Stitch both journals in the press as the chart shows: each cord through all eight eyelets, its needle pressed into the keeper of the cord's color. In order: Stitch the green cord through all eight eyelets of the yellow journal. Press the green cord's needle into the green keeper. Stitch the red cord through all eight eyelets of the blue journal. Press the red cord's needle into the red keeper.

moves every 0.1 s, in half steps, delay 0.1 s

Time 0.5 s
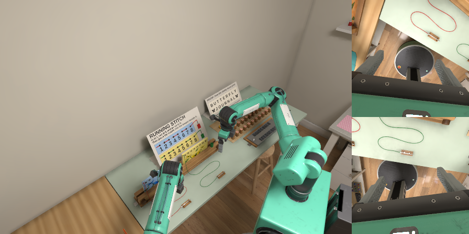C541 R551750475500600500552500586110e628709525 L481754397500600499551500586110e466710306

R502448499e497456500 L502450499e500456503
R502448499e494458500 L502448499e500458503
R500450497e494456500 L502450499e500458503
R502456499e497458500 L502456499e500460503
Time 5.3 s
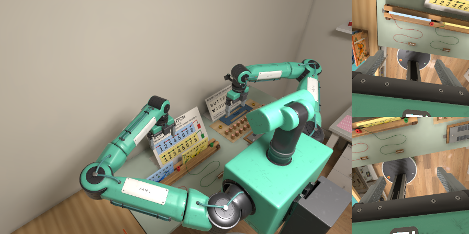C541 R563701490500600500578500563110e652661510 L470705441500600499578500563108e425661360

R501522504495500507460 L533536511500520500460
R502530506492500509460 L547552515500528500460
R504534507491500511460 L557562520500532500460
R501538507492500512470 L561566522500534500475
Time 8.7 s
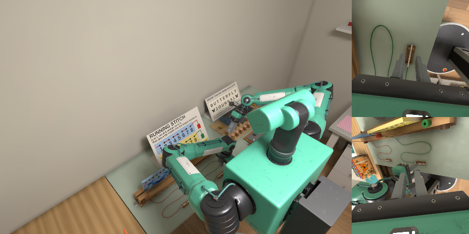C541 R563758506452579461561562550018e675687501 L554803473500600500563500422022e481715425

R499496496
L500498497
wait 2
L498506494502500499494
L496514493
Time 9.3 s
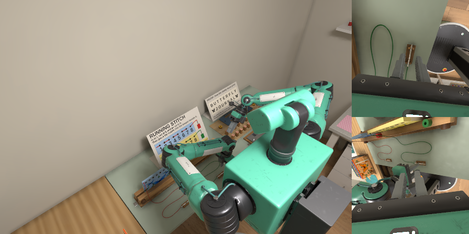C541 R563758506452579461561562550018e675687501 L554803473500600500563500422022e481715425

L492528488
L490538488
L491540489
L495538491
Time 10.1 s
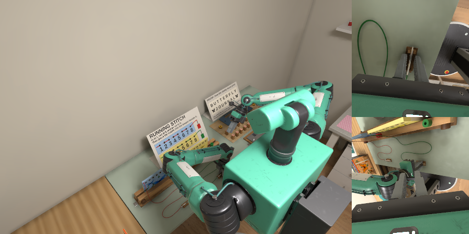C541 R563758506452579461561562550018e675687501 L552816470500600500563500422016e482722422

hold
L500498497500498500484
hold
hold
hold
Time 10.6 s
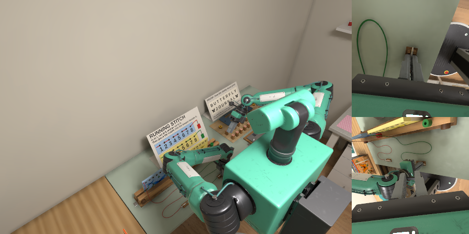C541 R563758506452579461561562550018e675687501 L552816470500600500564500423003e482722422

hold
L499498498
Le504494505
hold
hold
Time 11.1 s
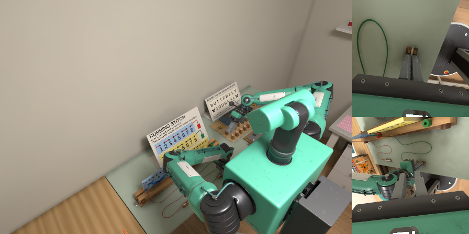C541 R563758506452579461561562550018e675687501 L552816470500600500564500423003e482722422

R498500494 L500486497
R492500491 L500468497
R483502483 L492448497500494497500
R475504477 L485436495499488493500
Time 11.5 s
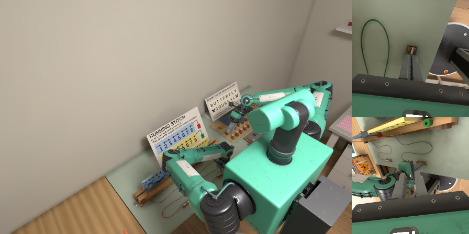C541 R562758505452579461561562550018e674687501 L552811470501600500564500423003e481720423

R469506474 L474446494499478490500
R467506471 L465462493498470486500
R467506471e470502518 L461470494498468483500e444494466
R468506472 L459474493498468483500
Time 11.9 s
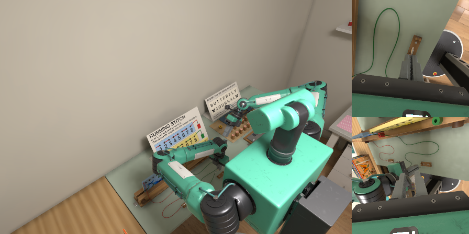C541 R555760499452579461561561550018e669688504 L546801469510600500577493437003e470716419

R469506474 L459476493498466483500
R469506474 L461476494498466483500
R468506472 L461476494498466483500
R468508472 L459474496498466483500
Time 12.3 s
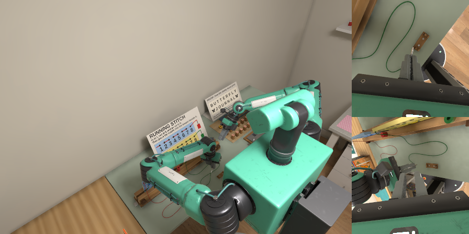C541 R548762494452579461561561550018e663689507 L537796469522598503589481459003e458716409

R470506471500498500500 L459474496498468486500
R467506471 L459474496500466484500
R468506472e462504514 L459474496498466483500e461500452
R468508472e462502514 L458474494498466483500e464498452
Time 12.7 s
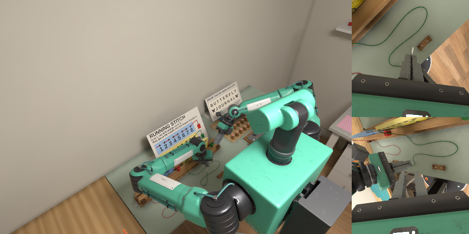C541 R541764489453579461561561550018e656691510 L528790468532594509594470483003e449717399

R468506472 L458474494498466483500e467500452
R469506474 L459476496498466483500
R468506472 L458474497498466483500
R468508472 L458472497500466484500
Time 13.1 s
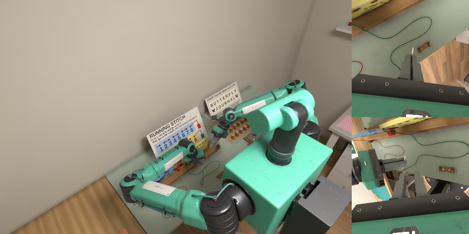C541 R534766483453579461561561550018e648692513 L518785468541590517590458508003e441717388

R468508472 L456474495500468484500
R468508472 L458474497498466483500
R468508472e457506508 L458476497498466483500
R468508475e454502508 L457478500500468484500
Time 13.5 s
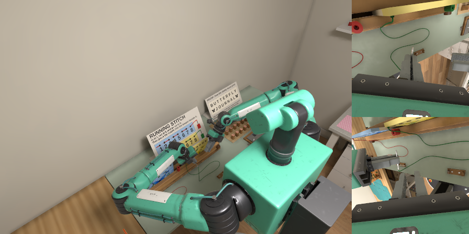C541 R526768478453579461561561550018e640694515 L509779468546585527579447531003e435717377

R463512476 L460484506500468484500
R455520478 L468496512498470486500
R449532486 L482518528499480490500
R448538495 L500536540500490494500
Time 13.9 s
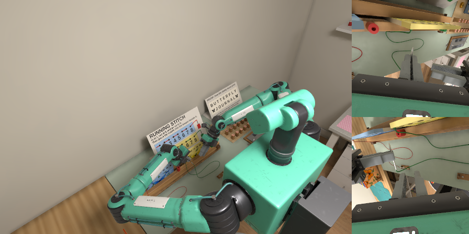C541 R517772473453579461561561550018e629696517 L501778470547580537564440548003e433718368

R460532500 L509536535
R474522501 L510524523e514510525
R489508499 L506510510
hold
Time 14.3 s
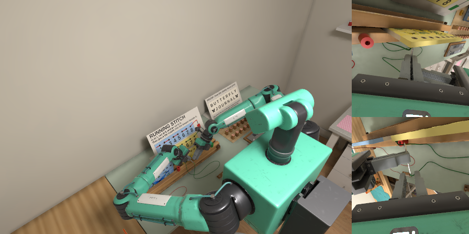C541 R509779474453579461561561550018e619701516 L502785478548579538561439550003e436722373

hold
hold
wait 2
R502498499
hold
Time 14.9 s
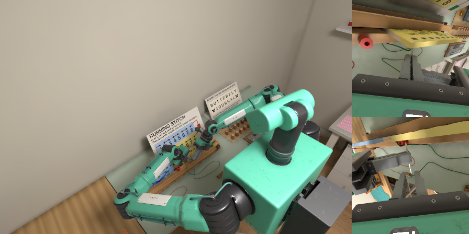C541 R509779474453579461561561550018e619701516 L502785478548579538562439550003e437722374

R503498497
hold
R502500499
hold
R497502497
R492510494501500502500
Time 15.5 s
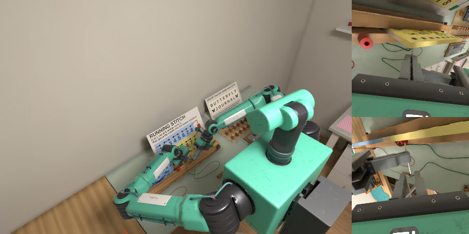C541 R509779474453579461561561550018e619701516 L502785478548579538562439549003e437722374

R487518490504500505500
R484520490504500505500
R488518492503498503500
R492512494
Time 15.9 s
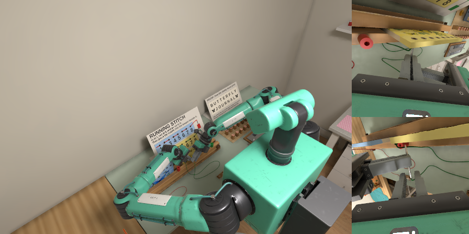C541 R506782473451579462559562551018e616703516 L502785478548579538562439550003e437722374

hold
hold
R502498499501502502482
hold
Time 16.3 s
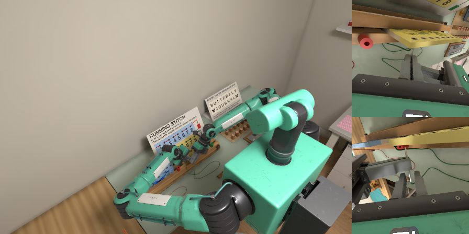C541 R505784472451579462559562552018e615705515 L502785478548579538562439549003e437722374

R502498496500500500500
R502498496
L500498497500500500515
hold
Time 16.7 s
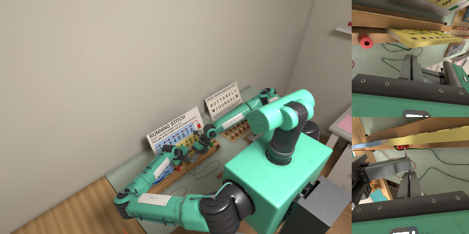C541 R505784472450578463559562552002e615705515 L502785478548579539561439550003e436722374

hold
hold
hold
hold
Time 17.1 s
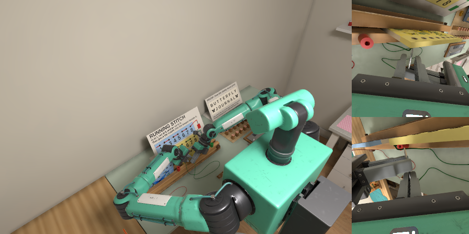C541 R505784472450578462559562552002e615705515 L502785477547579539561439550018e436722374

L493488492
R500498500499500498500 L485472486
R498498501497502497500 L469452479499500498500
R495500504497502497500 L456442483
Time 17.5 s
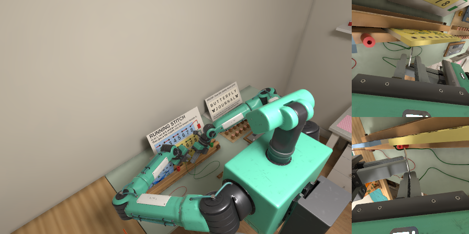C541 R505784473451578462559562552003e615705515 L500782476547579539561439550018e435721372

R488498513497502497500 L446460517
R480498523e483500499 L449490552
R479500528 L476522558
R480500525 L505540546
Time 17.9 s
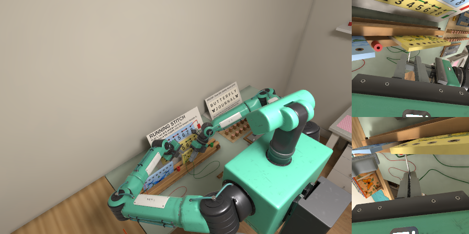C541 R503784476452579461561562550003e613705515 L490774480548579538561438550018e433717372

R484498519 L520544530500498500500
R488496513 L524538519e522518531
R491498508 L518526508
R495498504 L508510503
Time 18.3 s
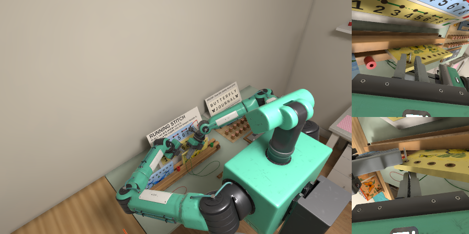C541 R499784481452579461561562550003e611706515 L492784488548579538561439551018e439722380

L503502500
L502500499
hold
L502498499500500500482
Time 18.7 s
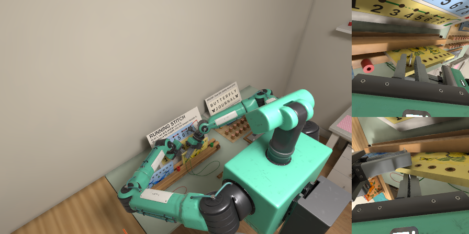C541 R498784482452579461561562550003e610706515 L493785489548579538561439551018e440722381

hold
hold
L500498497
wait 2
R500498497501500502515
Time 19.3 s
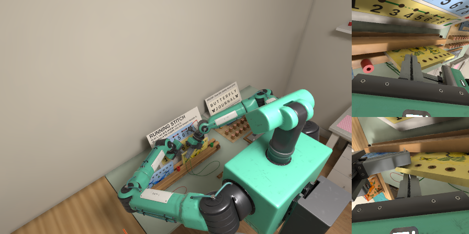C541 R498784482452579461561562550003e610706515 L493785489548579538561439550002e440722381

hold
hold
hold
R504492502 L495498504
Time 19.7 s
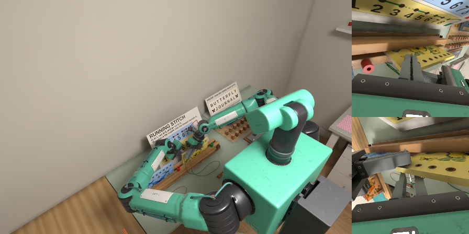C541 R498784481452578461561562550018e610706515 L493785489548579538561439551002e440722381

R511482506 L486498517
R519470513 L471494533501500502500
R524460519 L461486547504500502500
R524458522 L455464546510502505500
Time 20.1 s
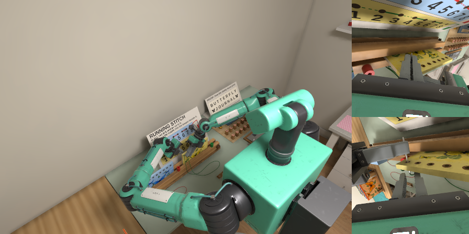C541 R500781483451578462561562550018e613704516 L490785493548579538561439550002e441722383

R515464521 L458428537521504509500e490470506
R507472520 L459402522527506513500
R501480520 L458394507529506512500
R496488520 L459394496528504511500
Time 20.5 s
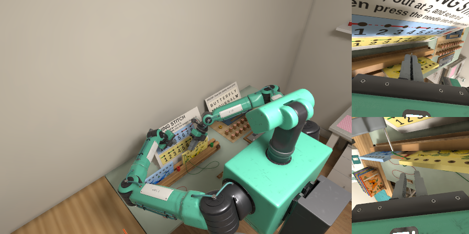C541 R504773489451578461560562550018e619700516 L480772502545576547566436540003e439717385

R493494519 L463394484523504509500e468464459
R490500519 L463394479522504510500e469462458
R490502519 L463398476522504510500e473468457
R489500520 L464396473522506510500e476470457
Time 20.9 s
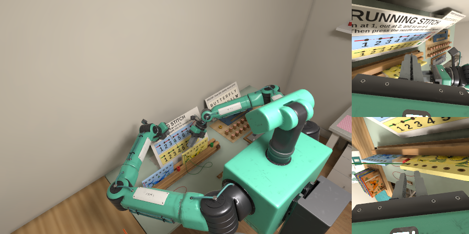C541 R502772494452578461561562550018e618701516 L471749500541569560572436526003e432709375

R490500519 L467396473521506509500e479472457
R489500520 L465396475522504507500e482472460
R489500520502500499500 L466396476522504507500
R489500520 L466394476521506509500
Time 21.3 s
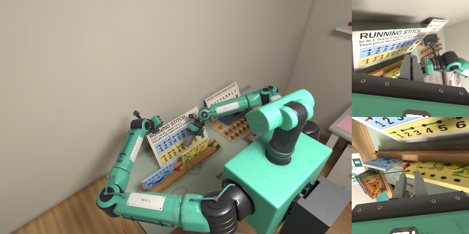C541 R500773498452578461561562550018e616702516 L463726495538561569577438512003e426702365

R490500522 L469392476522506510500
R490500522 L476390478522504510500e490472477
R490500522 L480390480523504509500e492472478
R490502522 L486388483523506509500
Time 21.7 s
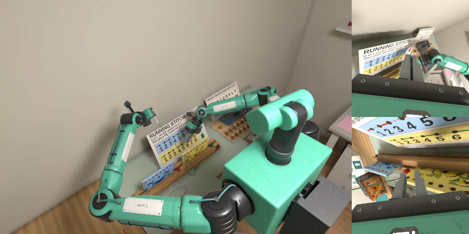C541 R497773504452579461561562550018e613703516 L456703490537552577582442499003e423696358

R489502520 L490390485522504510500
R490502516 L494388487522504510500
R495500510e483498499 L500386487523504509500e497474505
R500500503 L505384490523504509500e499470511
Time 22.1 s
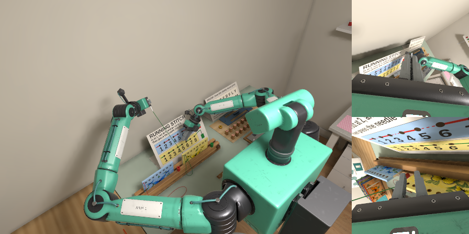C541 R494774508452579461561562550018e610704515 L453678487537540584585450487003e422690355

R500498500 L512384492522504510500e500472513
R500500500 L517386496522506510500e502472524
R499500498 L523388499523506509500e504470526
L528388502523504509500
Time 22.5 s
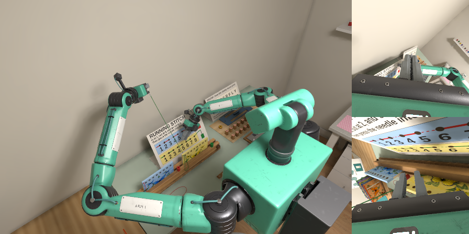C541 R494774509452579462561562550018e609703515 L454653486537528588588459476003e422683357

R500498497500500500500 L533386501522504510500
R503502497 L538390501522504510500
R502500499 L539390503522504507500
L541390504521504509500e514460541
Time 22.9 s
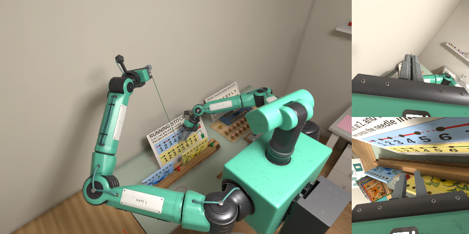C541 R494775509452579461561561550018e608703515 L461629487539516591590470467003e424675364

R500500497 L538392504521504509500e517454541
R500500497 L539392503521504509500e520456541
R500500497 L538396501521504509500e522458544
R500498497 L533410501519502507500e520466538
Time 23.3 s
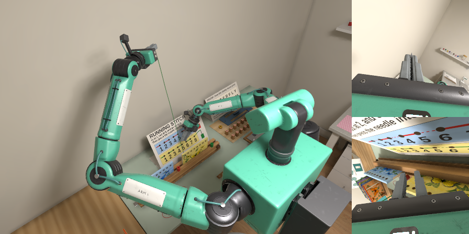C541 R493775509452579461561561550018e608704515 L469605488541504591590482460003e427665372

L524438500514502504500e515476527
R502500499 L513466500507502502500e510488518
L505486496e505500512
hold
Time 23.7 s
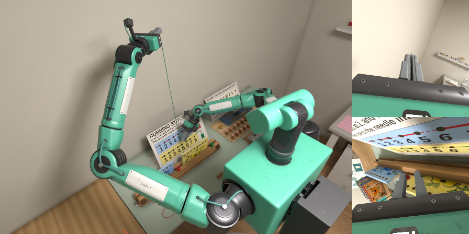C541 R493775509452579461561562550018e608704515 L474591489543497590589489457003e431659378

hold
hold
L503498497
hold
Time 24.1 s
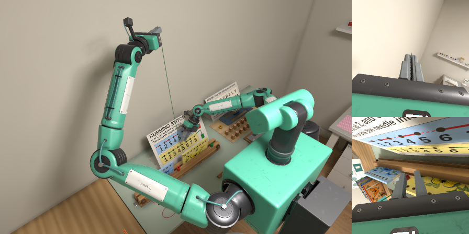C541 R493775509452579461561561550018e608704515 L474590489543496590589489457003e431659378

L504498499
hold
hold
hold
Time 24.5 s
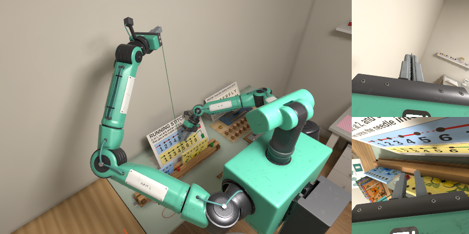C541 R493775509452579461561561550018e608704515 L474590489543496590589489457003e431659378

hold
hold
hold
hold
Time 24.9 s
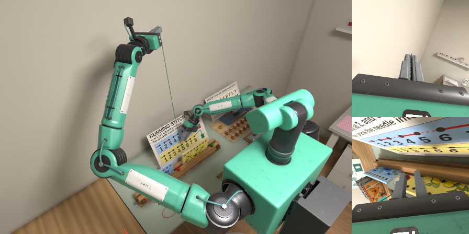C541 R493775509452579461561561550018e608704515 L474590489543496590589489457003e431659378

hold
hold
hold
L506514498501502504500
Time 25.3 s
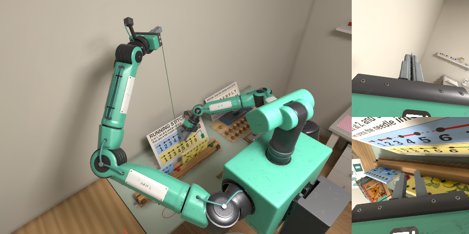C541 R493775509452579461561561550018e608704515 L474590489543496590589489457003e431659378

L507536499503506510500
L508564503506512519500
L511588506507516526500
L512602508506518529500e496572511
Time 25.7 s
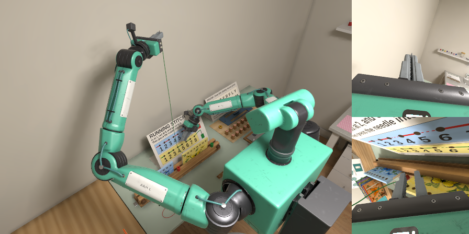C541 R493775509452579461561561550018e608704515 L475598490548498588588498452003e430665379

L514606507508518530500e498572507
Re493506498 L514606504508518530500e502570509
L515606505506520532500e506566513
L514606507506520532500e509562513
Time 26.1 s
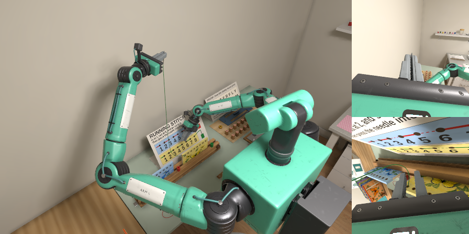C541 R493775509452579461561561550018e608704515 L478622492559505581579520442003e429681380

L511608506506518532500e509558511
L512608505506518532500e509552508
L511608504508518530500e511552506
L511608504508518530500e511546506
